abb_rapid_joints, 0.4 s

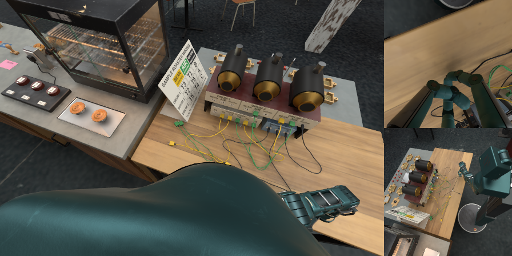R joints 61 39 39 -19 -75 -97, 329 -420 35, 28 23 -93, 72 60 37, 12, tips 0 29 104, 6 3 148, -6 3 148. Torso joints 834. Base. Head 19 60. Camera 93 22 852, 47 16 -87, 33 -94 0
MoveAbsJ [61.4,39.1,38.6,-18.9,-74.6,-96.6], vmax, fine, tool0;
g_MoveTo 11.5;
Set_thumb [0.0,28.7,104.3];
Set_index [5.8,3.4,148.2];
Set_middle [-5.8,3.4,148.3];
Set_torso [834.0];
Set_base [0.0,0.0,0.0];
Set_head [19.1,60.3];

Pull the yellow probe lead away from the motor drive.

MoveAbsJ [60.5,42.1,31.9,-21.8,-72.7,-89.4], vmax, fine, tool0;
g_MoveTo 9.9;
Set_thumb [0.0,29.6,105.2];
Set_index [-5.0,-3.0,141.2];
Set_middle [4.5,-3.2,141.1];
